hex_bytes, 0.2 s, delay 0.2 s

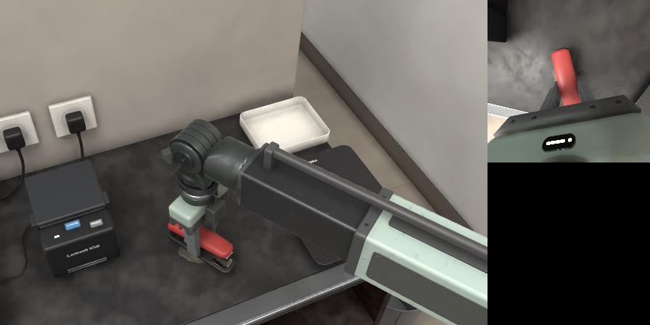R -51 907 627, 0 100 0, 58 0 81, 35. Camera 1737, 2 74 67, 100 -3 0

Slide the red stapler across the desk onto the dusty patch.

7F77FF7FF800800800736
